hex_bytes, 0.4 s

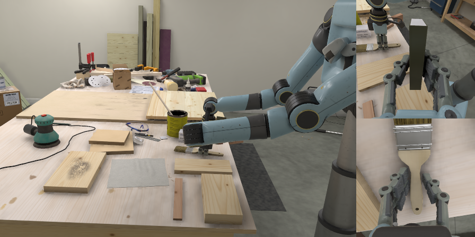R 143 649 1386, -8 100 2, 23 0 97, 25. L 168 445 1096, 46 33 82, 88 -6 -47, 18. Camera 660, 1 33 94, 100 -3 0

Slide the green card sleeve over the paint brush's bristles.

80B7FD781800800800EA88177BC7BF84E8367BBE71
